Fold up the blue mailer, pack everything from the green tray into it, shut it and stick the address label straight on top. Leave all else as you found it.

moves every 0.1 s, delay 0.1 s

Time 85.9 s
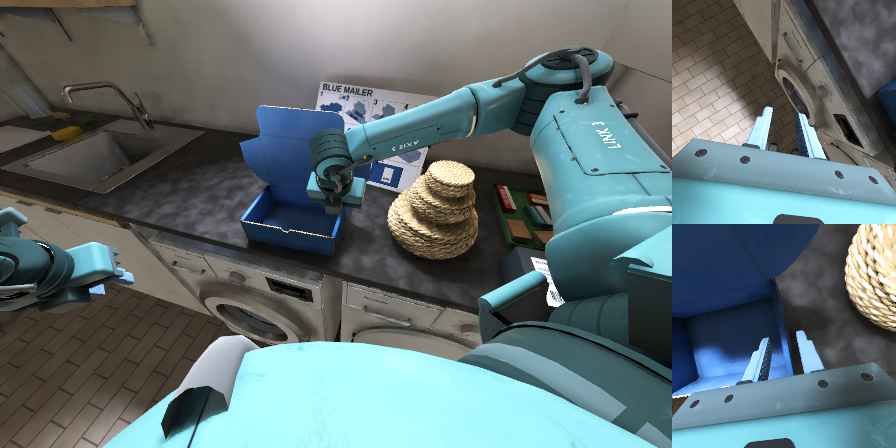C545 R495596355507591540598500482035e563524335 L395593296478591536585500553033e367548214 E473545

hold
hold
hold
hold
hold
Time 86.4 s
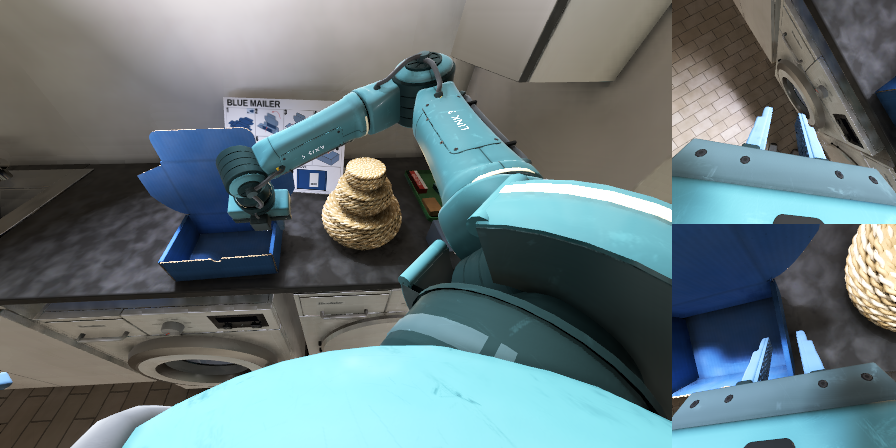C544 R461596349496591541600500509035e532524348 L381594266469591528567500574033e377548178 E457544

hold
hold
R507487505494501505500
R513473510488503509500
R517466512485503512500
R517466512485503511503
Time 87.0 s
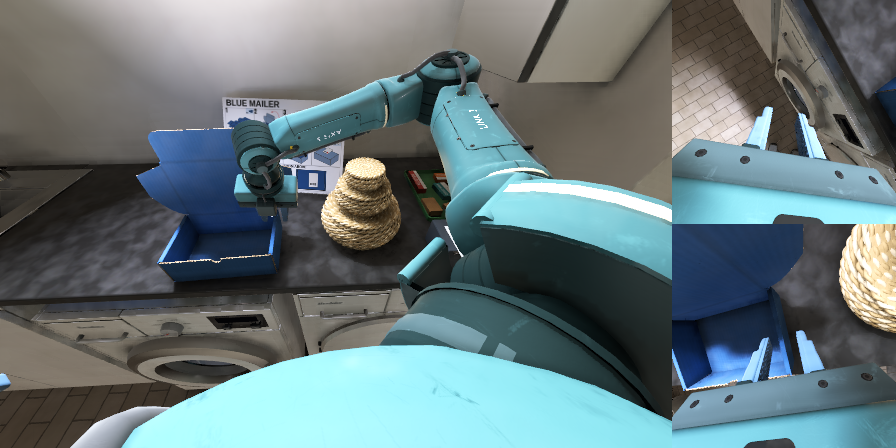C544 R464589351489595530599509506035e541524349 L381594265469591528567500574033e377548178 E457544

R516466512485503511500
R516466512485503511500
R517466513485504511500
R519466514485504511500
R526467518488505509500
